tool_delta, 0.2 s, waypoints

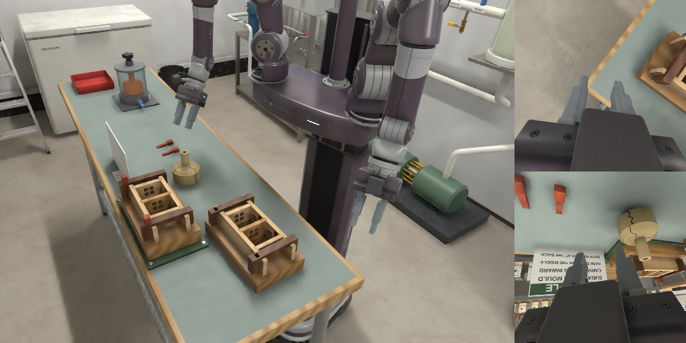R -234 640 1174, -29 82 -49, 87 1 -50, 40. L 263 595 640, -23 89 -40, -86 0 50, 34. Base. Camera 782, 2 58 81, 100 -3 0

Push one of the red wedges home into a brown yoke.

R543478520515501523500 L500500500 B500500500
